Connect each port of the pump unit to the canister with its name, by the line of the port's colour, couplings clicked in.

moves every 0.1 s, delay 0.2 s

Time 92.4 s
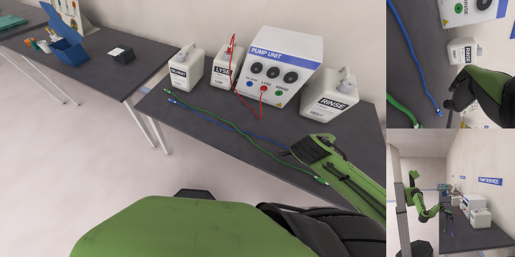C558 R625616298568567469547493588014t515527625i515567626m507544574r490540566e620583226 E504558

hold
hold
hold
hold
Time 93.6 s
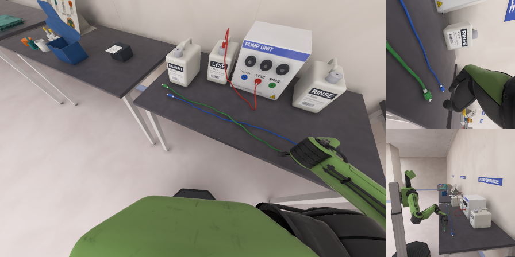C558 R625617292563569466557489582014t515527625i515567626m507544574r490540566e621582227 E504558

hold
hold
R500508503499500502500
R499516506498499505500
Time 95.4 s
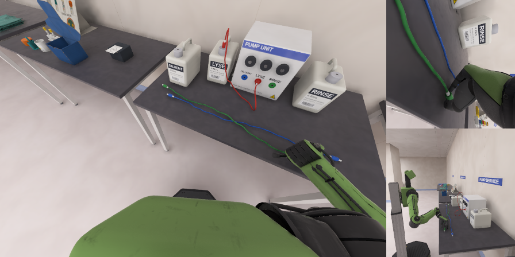C558 R624632294554575463556500583011t514529625i515567626m507544574r490540566e615593224 E504558

Rt502518494i503480493m500500499r500500498
Rt503522492i505474491m500500497r500500497
Rt503525490i505472489r500500497
Rt505533484i507464482m500500497r500500497
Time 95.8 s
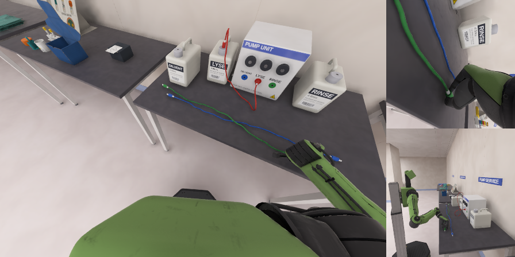C558 R624632295554576463556499583003t515536624i515563626m507544573r490540565e615593224 E504558

Rt504530485i505466483m500500497r500500497
Rt504527488i505469486m500500497r500500497
Rt504525489i505472488m500500497r500500497
R500501499t503522491i504474490m500500497r500501497
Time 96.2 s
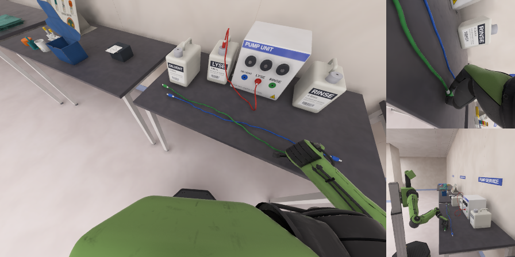C558 R624632295554576464556499583002t514537624i515563626m507544569r490540561e615593224 E504558

R500496499499500499500t503520492i504476491m500500497
R499492499499500499500t503518493i501478491m500500497r500501498
R500486500499501497500t505516494i495482492m500500497r500501498
R500477501500501496500t505510497i499487496m500501498
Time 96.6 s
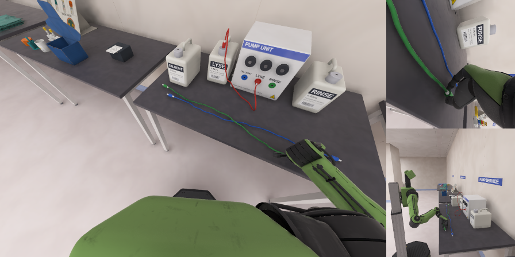C558 R624631295555575464556499583001t512537624i524561626m507544566r490541558e615593225 E504558

R499470500502499494500t503507499i499492498r500501499
R500468501504498493500t501509497i501490497
R503472508508500495500t500510497i502489497
R506478515512503498500t499509497i502490497
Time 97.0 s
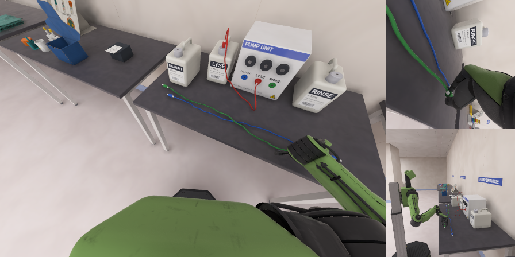C558 R624620294561571465556493583005t514534625i515562626m507545563r490542556e619586228 E504558

R508483520514506500500
R510486523515508502500t499509497
R510487523516509504500t500510497
R510487523516509504500t500510497i501489497
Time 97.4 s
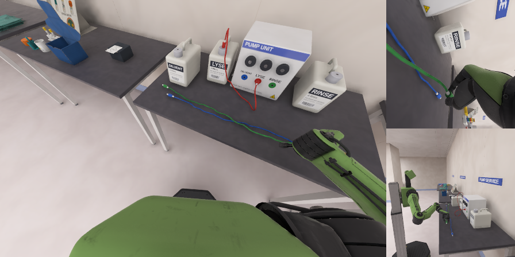C558 R626612301562574473559479578004t513534624i516562626m507545563r490543556e621584231 E504558

R511487523516508504500t501511497
R511488523516508504500
R511487523516508505500t502510497
R511487522516508505500
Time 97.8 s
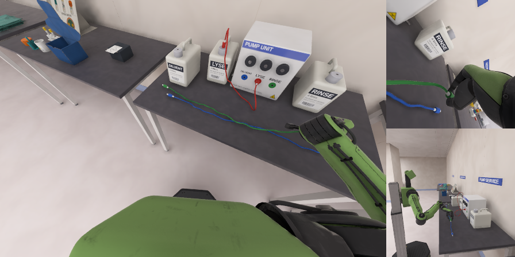C558 R631606313552584486572465561004t510534624i516562626m507545563r490543556e618589239 E504558

R512486522516508505500t502509498i502490497
R512486521516508505500
R511486521516508506500
R511485521515508506500t503510497
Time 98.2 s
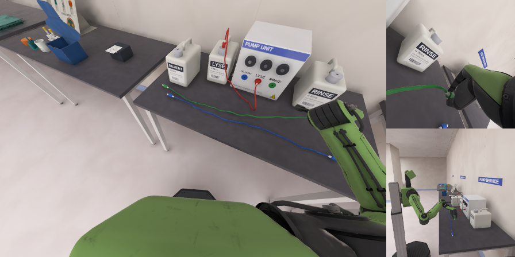C558 R635601322545589499580460544004t510534624i516562626m507545563r490543556e617591245 E504558

R511484521515508506500t503508498i500492498m500500501r500500501
R511483521516508506500
R511483520516508506500
R511483519516508507500m500500501r500500501
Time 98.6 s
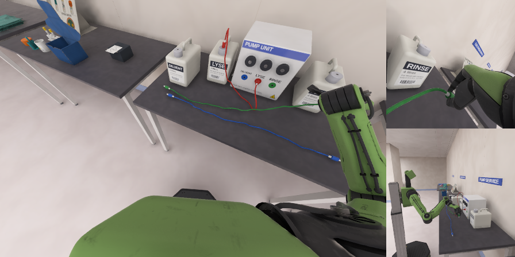C558 R640594333536592517589461521004t510534624i516561626m507545563r490543556e614592255 E504558

R510482520516508507500t503507499i501493498m500500502
R510482520515508507500r500499502
R511482519515507507500t503506498i501494498
R511483519515507507500t504506498m499499502r500499502
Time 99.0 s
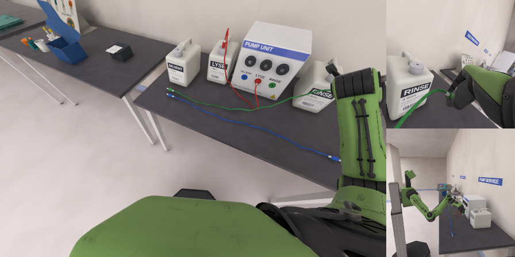C558 R644587342530590532594467504005t510533624i515561626m507545564r490543557e612591262 E504558

R511484519515507507500
R510485519516507508500t503508498i501494498
R510486519515507508500t503512497i501491497r500500499
R510488519514507508500t503514496i501489496m500501498r500501498
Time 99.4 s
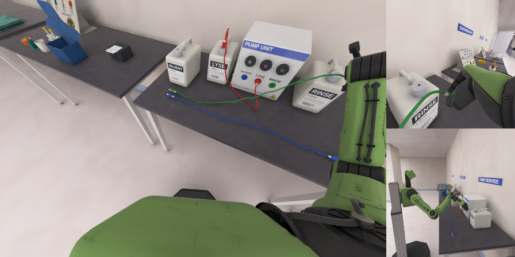C558 R649579352524583550597481485004t511533624i516561625m506544567r490541559e610588273 E504558

R509490517513506507500t504518494i502485495
R508492515512505506500t503514496i502488496m500500497r500501498
R507493513510505506500m500501498
R506494511508504505500t504513496m500501498
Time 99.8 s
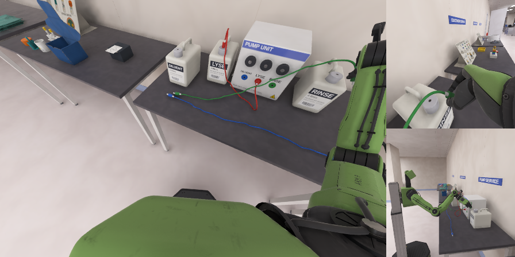C558 R653573361520574564596497473003t510535624i516560625m506545565r490542558e607585280 E504558

R504496509507503504500t504513496r500501499
R502497507506503503500t504512497i501489497
R501498504
hold
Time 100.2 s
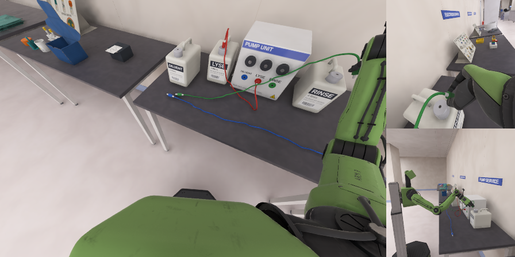C558 R655571366519567571594508468004t509534624i516561625m506545563r490543556e606583283 E504558

R500500500500500500500t504511497i501489497
Rt504509498i501491497
Rt505508498i501492497r500499500
Rt505507499i501493498m500499501r500499501
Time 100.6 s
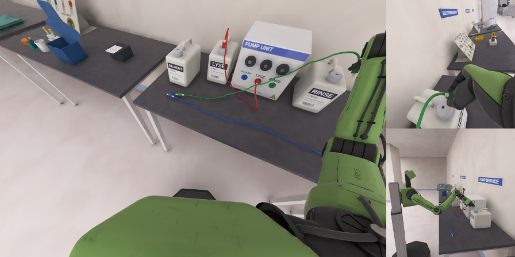C558 R656571367519566573594509468004t508534624i516561626m506545563r490544556e606583283 E504558

Rt505508498m500499502
R502499499t504510498i500492498
R509500498502502499500
R517500496503503498500t503508498
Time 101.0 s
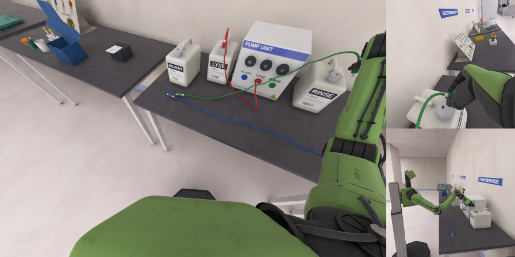C558 R656571367519566573594509468004t510534624i517561626m506544564r490543557e606583283 E504558

R523500494504504496500t503507498i501493498
R527499492505504495500t503507498r500500501
R531499490506504495500t504506498i501494498m500500501r500499502
R529498491506504495500m500500502r500499502
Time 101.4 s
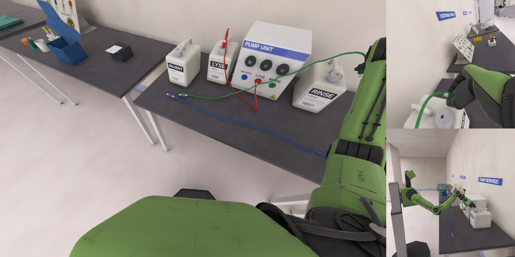C558 R664571365525562575593507464004t509534624i516561626m506544565r490543557e609582279 E504558

R514500499508501496500t504507498
R496501510510498498500t504511497i501491497
R482502517510496500500t504515496i502487496m500500499r500501499
R475503520509495501500t504516495i502486495m500500498r500501498
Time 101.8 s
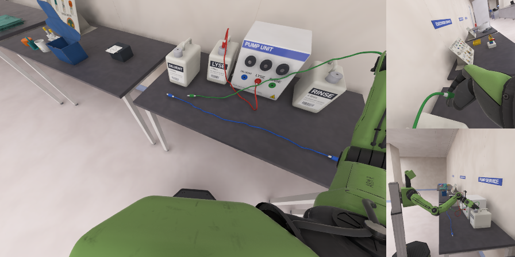C558 R673570364530552580592505462005t511533624i516562625m506544566r490542559e611583275 E504558

R474503519508495501500t504516495i502485495m500500497
R476503516507495502500t503515495m500501498r500501498
R479505513506496502500
R483507511504496501500
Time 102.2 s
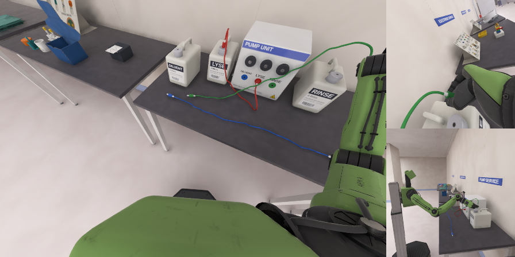C558 R663571372524541588595511470003t511534624i516561625m506544564r490543557e608587276 E504558

R487508508501496500500
R491507505500497500500t503514496i502486496m500500499
R495504503
Rt502513496
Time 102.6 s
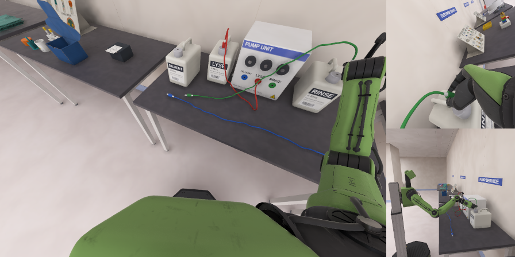C558 R656574376518537591596514475004t510535624i516562626m506545563r490543556e606590276 E504558

Ri501487495
Rt502511497i500488496
Rt503509498i500490497
Rt504509498
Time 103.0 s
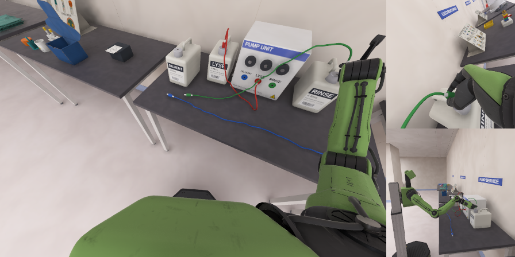C558 R655574376517537591596514476003t509535623i517561626m506545562r490543556e606591276 E504558

hold
R499500500t504509498i502491497
R497502502t503508498i501491497m500500501
R494505505500499501500i501492498r500499501
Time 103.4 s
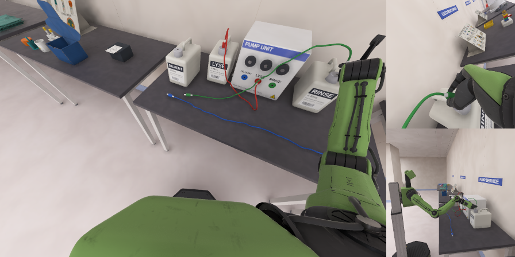C558 R655574376517537591596514476004t509534624i516562626m506545562r490543556e606591276 E504558

R495505505500499501500t503509498m500500502
R498504502i501491497
R500503500i501491497
R500503500t503508498
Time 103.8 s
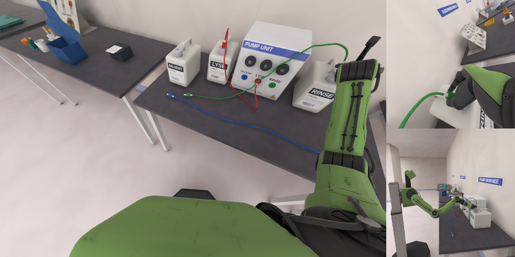C558 R654576378516537591596515477004t510534624i516562626m506545563r490543557e605591277 E504558

R500503500500500500500i501492498
R500503500
R501502499t502509497
R502502498t502510497i501490497m500500499
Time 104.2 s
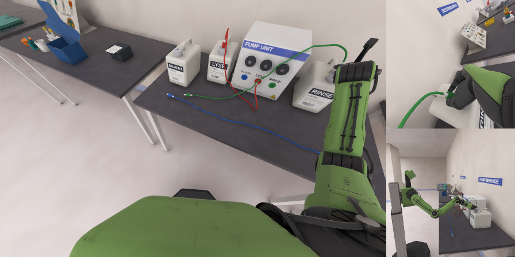C558 R654577378516537591596515478005t510534624i516562626m506545564r490543557e605592277 E504558

R503503497t502512497i501489497r500500499
R503504497500501500500t502514496i502487496
Rt501518494i502485495
R502503499t500518494r500501500
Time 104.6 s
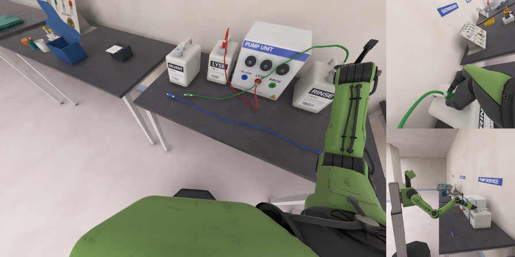C558 R654578377516537592596515477005t512533625i517561626m506545563r490543556e606592276 E504558

R502503499499500500500
Rt500516495m500500499
Rt501514496i500488496
Rt501515495
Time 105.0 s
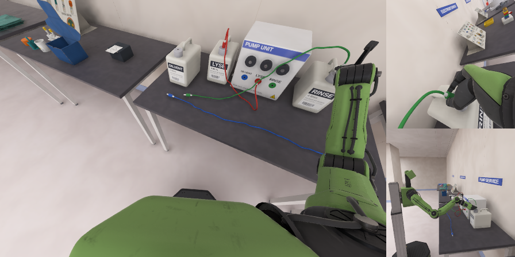C558 R655578377516537592596514477004t510534624i517560626m506545563r490543556e606592275 E504558

R502502498t501514496i501488496
R504502496499501500500
R504502497495500499500
R502502499491499498500t502513496i501489496
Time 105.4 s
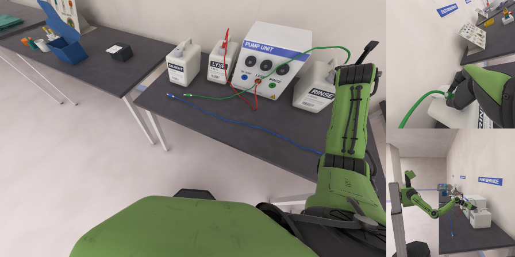C558 R655578376517537591596514477004t510533624i516560626m506545562r490543556e606592275 E504558

R501501500489499498500t501513496i501490497
R502501500489498498500
R502501500489498498500t501514495i501489496
R502502500489498498500
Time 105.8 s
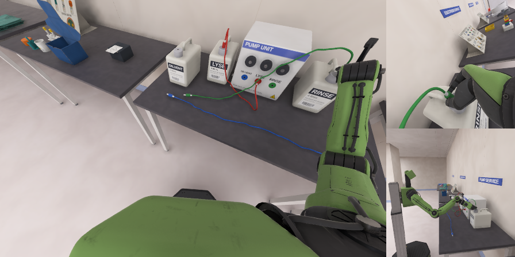C558 R656578376517547587597508476005t511533625i516560625m506545562r490543556e605590278 E504558

R502503500492498499500t499515495
R501504500t500521493i502485495
R501505499t501529489i503478491
Rt502529488i504477490
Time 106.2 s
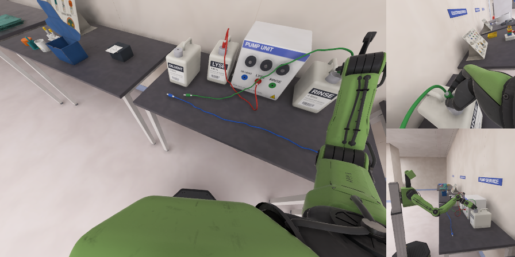C558 R656578376516557581598503479005t512532624i516559625m506545562r490543556e605589281 E504558

R502506499t501526490
Rt500524491i504479491
Rt500523491i504480492
Rt499522492i503481493
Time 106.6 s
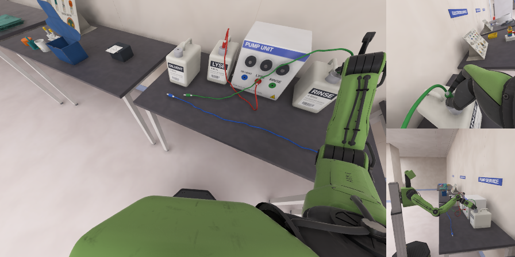C558 R656579376516557581598503479004t511533624i516560625m506545562r490543556e605589281 E504558

Ri502482493
R504503500t499521492i502483493
R506502500t499520493
R505501500i502484494
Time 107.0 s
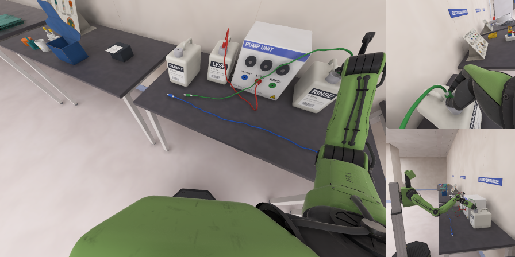C558 R656579376516557581598503479004t511533624i516560625m506545562r490543556e605589281 E504558

Rt499521493
R504503499t499522492i502483493
R504505498
R503507498
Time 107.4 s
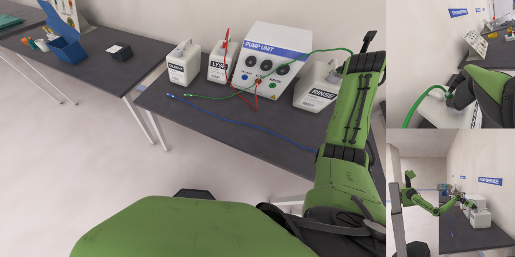C558 R656578376516557581598503479005t511533624i516559625m506545562r490543556e605588281 E504558

R504508499
hold
Rt499524491i503482493
Ri503481493
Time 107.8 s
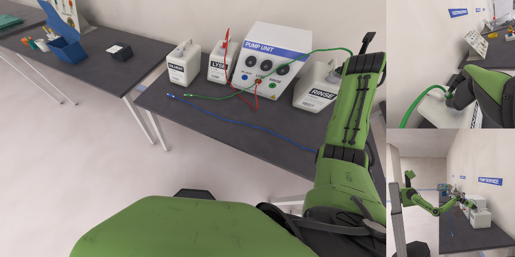C558 R657579377516556581598503479004t511533624i516559625m506545562r490543556e605589281 E504558

Rt498524491
Ri502482493
R504504498t499522492i502484494
R504501497499501500500t499520493i501486494
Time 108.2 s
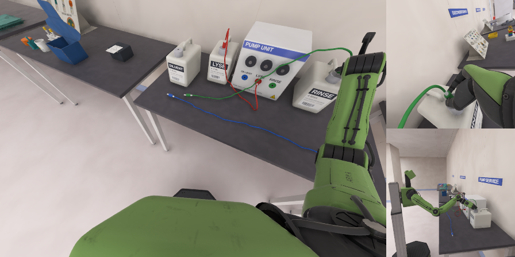C558 R657579377515556581598503479004t511533624i517559625m506545562r490543556e605589281 E504558

R505501497t499519494i500487495
Rt500518494i501488495
R505503498i502486495
R505504498t499519494
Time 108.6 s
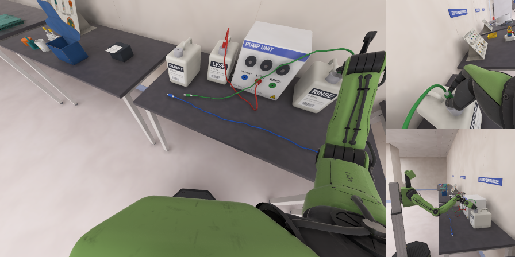C558 R657578376516557581598503478005t511532624i516559625m506545562r490543556e605588281 E504558

R505505498t498520493i502485494
R504506498t498521493i503484494
R504507498t497521493
Rt497522492
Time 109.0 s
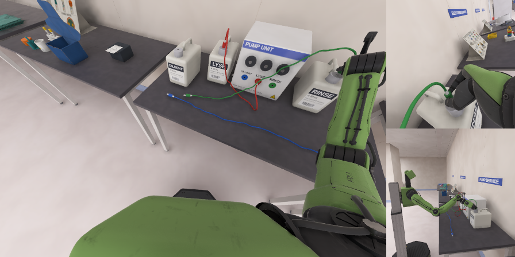C558 R657579376516557581598503478005t513532625i516559625m506545562r490543556e605588281 E504558

R505507498
hold
hold
R505507500
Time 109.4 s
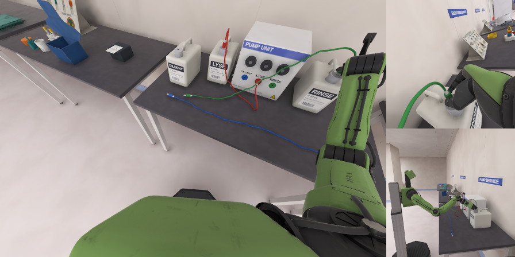C558 R657579376516556581598503478005t513532625i517559625m506545562r490543556e605589281 E504558

R506507500
R506506499
R507505497
R506505497499501500500
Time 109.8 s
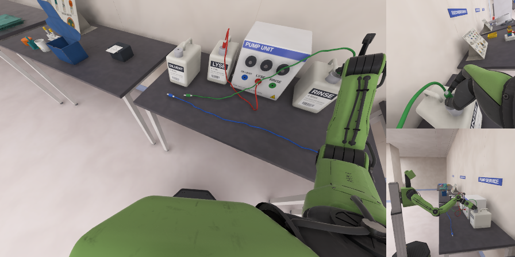C558 R657579376516557581598503478005t513532625i517559625m506545562r490543556e605589281 E504558

R506505496
R505505496
R504505496
R503505497
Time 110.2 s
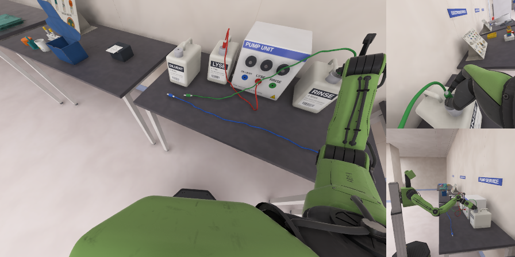C558 R658579376516557581597503478005t513532625i517559625m506545562r490543556e605589280 E504558

R503505498
R503505500499500500500
R503504501
R504504500
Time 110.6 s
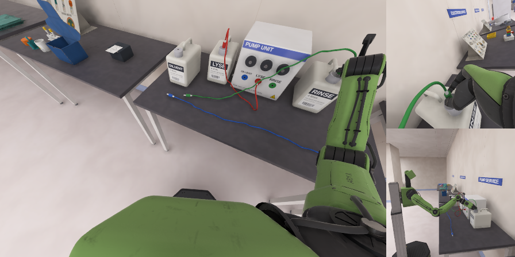C558 R657580375516557581597503478005t513532625i517559625m506545562r490543556e605589280 E504558

R506505499
hold
hold
R502503499499500500500t497517495i501488496
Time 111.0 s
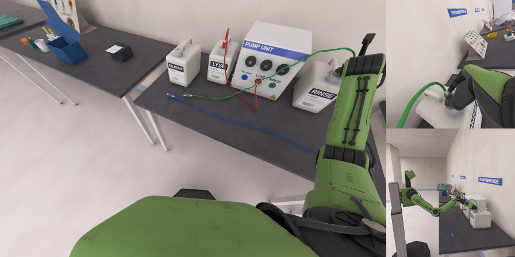C558 R657580376516557581598503478005t513532625i517559625m506545562r490543556e605589281 E504558

R500502500t499506499i500496499
R500502500t500499500i500501500
Rt500498500i500502500
Rt500497500i500503500
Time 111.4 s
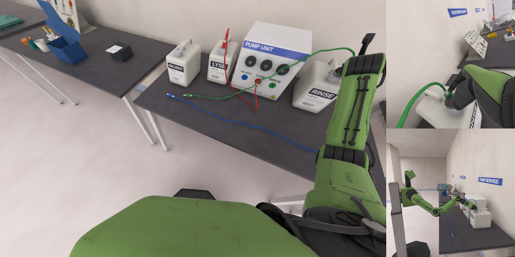C558 R656580376516557581598503479006t513532625i517560626m506545562r490543556e605589281 E504558

R501499500t500496500i500504500
R500491499i500503500
R498483500
R498485500i499501500m500499503r500499503
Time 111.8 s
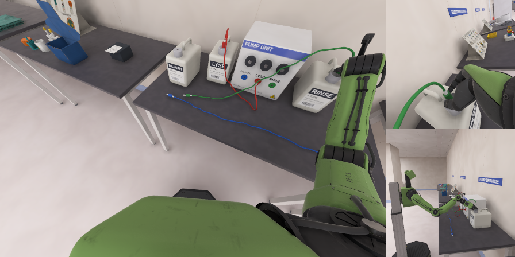C558 R656580376516557580598503478012t513527625i517564626m506545562r490543556e604588281 E504558

R499492500t501501500m500499506r500499505
Ri498501500r500499505
Rm500500504r500499505
Rr500499504
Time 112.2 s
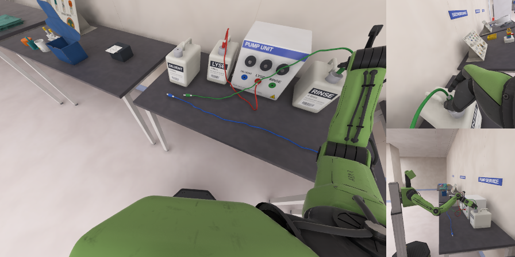C558 R656574376516557580598503478013t514527625i516565626m506544567r490542560e605587282 E504558

Rt501501500m500500502r500498504
Rt501507500i500495500m500500506
Ri500494500m500500505
Rt501507500i501494500
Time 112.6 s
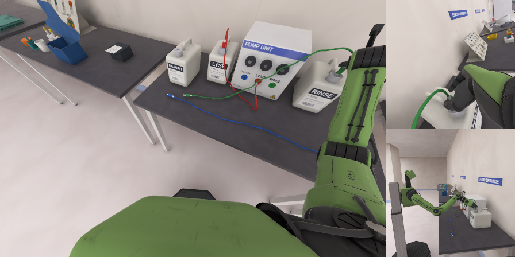C558 R656575376516557580598503478012t514528625i515566626m506544570r490540565e605587282 E504558

Rt501506498i501494498
Rt501515495i502486495m500500498r500501498
Rt500501499i500499500m499500500r500501500
Rt500501500r500500501
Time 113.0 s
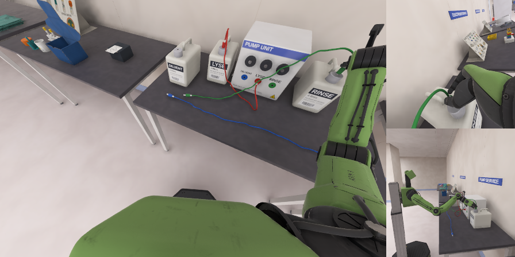C558 R656575376516557580598503478000t516536624i516557625m507544574r490540566e605587282 E504558

Rt501511496i502492497m500500499r500500499
Rt502520492i503482492m501500497r500500497
Rt502518493i503483493
Rt501516494i502485494m500500497r500500497
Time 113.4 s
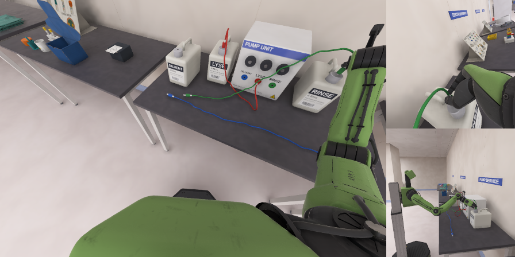C558 R656575376516557580598503478000t516538624i517556625m506544573r490541565e605587282 E504558

Ri502486495m500500497r500500497
R500500500t501514495i502487495m500500497
R500502500t501513495i502488495m500500497r500500497
R500504500t501511496i502490496m500500497
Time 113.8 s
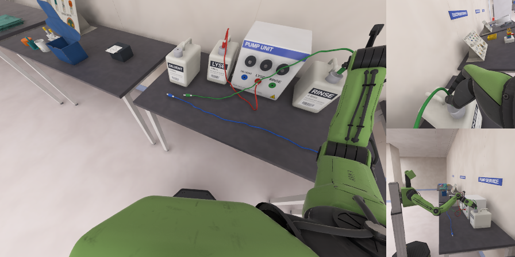C558 R656575376516557580598503478000t515538624i516556625m507544569r490541561e605587282 E504558

R500505500t501510497i502492497m500500497r500501497
R501507500m500500497
R501509501t500511496i501490496m500500497
R501510501m500501498r500501499
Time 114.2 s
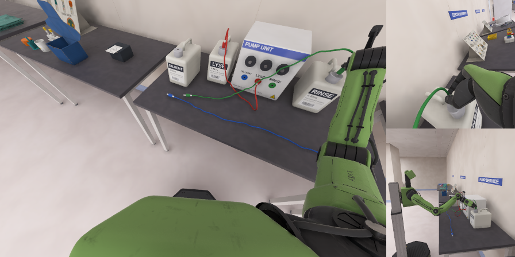C558 R656575376516557581598503478000t516538624i517556625m507544566r490541558e605587282 E504558

R501510501
Rt500514495i502487495
Rt501517494i503485494
Rt501518493i503483493
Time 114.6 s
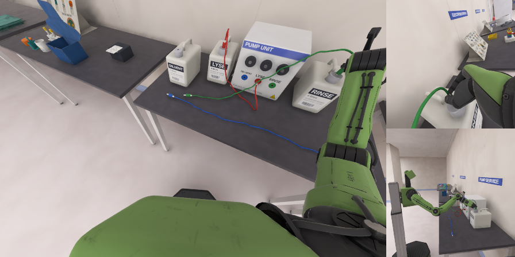C558 R656575376516556581598503479000t516538623i516556624m507545563r490542556e605588282 E504558

Rt501522491i503479491
R501509501t502532484i504469483
R501510502t503533483i505468482
R501513503t503532483i506469483
